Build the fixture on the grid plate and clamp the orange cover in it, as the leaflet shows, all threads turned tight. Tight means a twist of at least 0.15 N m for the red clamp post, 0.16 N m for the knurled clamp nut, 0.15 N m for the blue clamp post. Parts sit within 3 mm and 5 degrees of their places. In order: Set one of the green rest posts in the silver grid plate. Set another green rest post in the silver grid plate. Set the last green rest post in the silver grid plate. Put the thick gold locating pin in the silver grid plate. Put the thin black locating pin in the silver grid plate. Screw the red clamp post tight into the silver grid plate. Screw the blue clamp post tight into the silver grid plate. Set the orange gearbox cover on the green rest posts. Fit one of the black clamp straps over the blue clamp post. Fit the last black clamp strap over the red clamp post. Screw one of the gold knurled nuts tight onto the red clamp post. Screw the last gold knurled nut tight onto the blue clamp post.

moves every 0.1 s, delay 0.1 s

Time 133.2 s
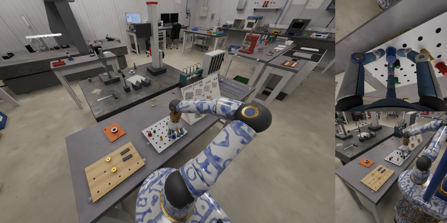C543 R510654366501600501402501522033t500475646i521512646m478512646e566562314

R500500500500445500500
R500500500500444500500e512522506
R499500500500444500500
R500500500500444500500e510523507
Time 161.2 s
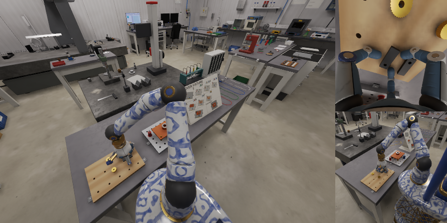C543 R437664332500600501444499583046t500469632i526515632m473515632e504556340

R500501500499500500500t500504501i496498501m504498501
hold
Rt500503500
Rt500505500i501500500m504498500
Ri501500500m504498500
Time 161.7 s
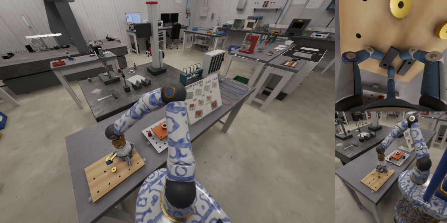C543 R437664332500600500444500583039t500473633i524514633m477513632e505556340

Rt500504500m504498500
Rt500503500m504498500
Rm504498500
Rt500498500
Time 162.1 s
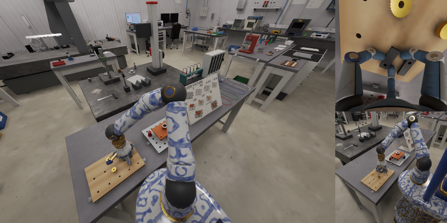C543 R437664332500600500444500583033t500477633i525514632m481511632e504556340

Rt500499500i498499500m501499500
Rt500501498i495497498m502498498
Rt500504498i493496497m505497497
Rt500504498i493496497m505497497
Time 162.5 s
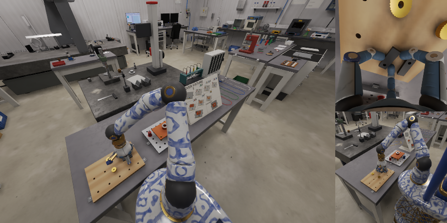C543 R437664332500600500444500583030t500477632i523513631m483510631e505556340

Rt500504499i496498499
R500499500i500500501m502497499
R500496500i501500501
R500494500t500504499i500499501m502496499
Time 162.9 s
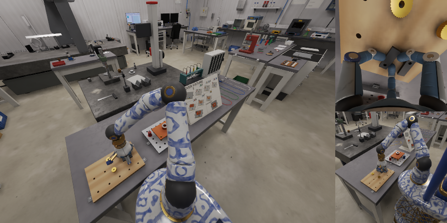C543 R437664332500600500444500583025t500478632i519512630m485510631e505556340

R500492500i500498500m502495499e504498499
R501487501e508496497
R504480503500501500500e513492493
R515477508500505500500t500506497i498497499m503495497e522489489
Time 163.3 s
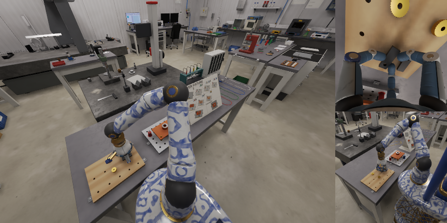C543 R437659332500600500444500583025t500478632i519512631m486510632e506555339

R528479516500510500500i497497499m504494497e534487485
R540484522500515500500t500507497m504493496e540487481
R545488524500521499500e540488478
R547491525500527499500e537488474
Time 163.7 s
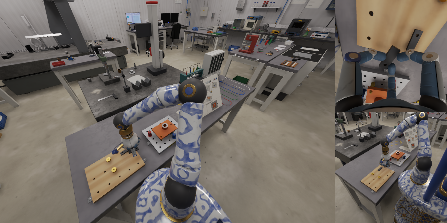C543 R450651339499600500458500591024t500478633i518511631m486510632e519550333

R547492526500532499500i499497499e531488471
R547492526500535499500e526488470
R546491526500536499500e521489471
R546491526500536499500e517491473
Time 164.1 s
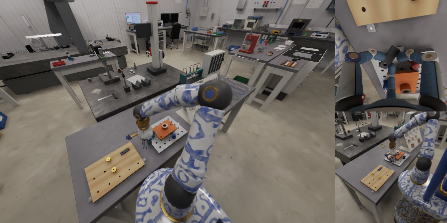C543 R470648349500600500504500600024t500478633i518511631m486510632e533545321

R547492526500536499500e513492475
R547492526500534499500e510494478
R547491526500531499500i500497499m503492496e509495482
R546492526501527499500e509498487
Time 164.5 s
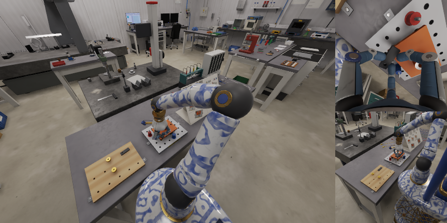C543 R487645359499600499547501588024t500478633i518511631m486510632e540542311

R545495526501521499500
R538502521500514499500
R524513513500508500500t500507496i501497500
R511515506
